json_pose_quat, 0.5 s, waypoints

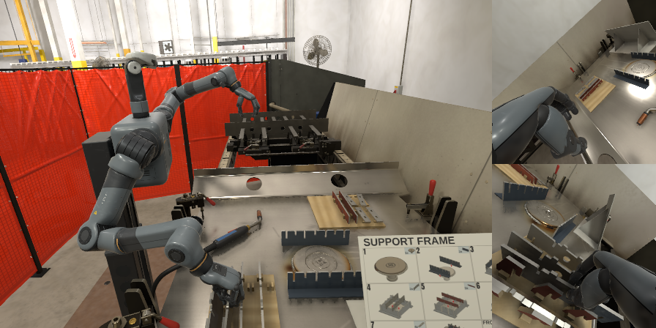R 303 -530 101, -1 0 -100, 98 -21 -1, 0, tips 16 38 123, 24 55 124, 6 55 124, -13 42 56. L 516 239 486, 0 -1 -100, -92 39 0, 45, tips 17 -16 123, 26 -78 125, 6 -77 125, -15 -78 121. Base. Camera 281 -1129 714, 14 93 -34, 98 -17 -5
{"right": {"position": [0.303, -0.530, 0.101], "rotation": [0.002, -0.778, -0.628, 0.005], "gripper": 0.000, "thumb": [0.016, 0.038, 0.123], "index": [0.024, 0.055, 0.124], "middle": [0.006, 0.055, 0.124], "ring": [-0.013, 0.042, 0.056]}, "left": {"position": [0.516, 0.239, 0.486], "rotation": [0.002, 0.554, -0.832, 0.002], "gripper": 0.045, "thumb": [0.017, -0.016, 0.123], "index": [0.026, -0.078, 0.125], "middle": [0.006, -0.077, 0.125], "ring": [-0.015, -0.078, 0.121]}, "base": [0.000, 0.000, 0.000]}

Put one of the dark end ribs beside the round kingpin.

{"right": {"position": [0.304, -0.530, 0.119], "rotation": [0.003, -0.776, -0.631, 0.005], "thumb": [0.020, 0.065, 0.110], "index": [0.023, 0.042, 0.118], "middle": [0.006, 0.043, 0.118]}, "left": {"position": [0.515, 0.240, 0.486], "rotation": [0.002, 0.554, -0.832, 0.003], "index": [0.027, -0.078, 0.125], "ring": [-0.015, -0.078, 0.120]}}
